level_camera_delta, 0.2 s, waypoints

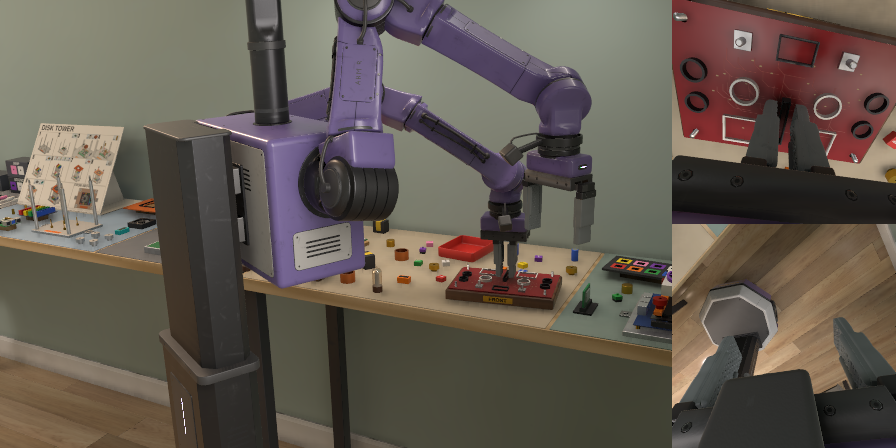R 336 356 1144, 0 100 0, 51 0 -86, 94. L 331 550 1489, 2 100 1, -92 2 39, 16. Base. Camera 600, -1 28 96, 100 5 0

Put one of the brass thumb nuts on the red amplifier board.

R500500500 L474463524500502500500 B500500500
